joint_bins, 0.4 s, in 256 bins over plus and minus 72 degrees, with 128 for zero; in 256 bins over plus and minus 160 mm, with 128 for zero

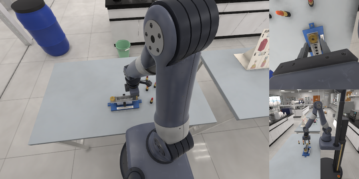R joints -21 27 116 0 37 107, 355 111 106, 0 0 -100, -100 -7 0, 42. Torso joints 575. Base. Head -7 58. Camera 9 145 735, 52 -6 -85, -12 -99 0

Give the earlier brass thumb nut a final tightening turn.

113 132 120 127 132 69 98 128 128 128 128 128 128
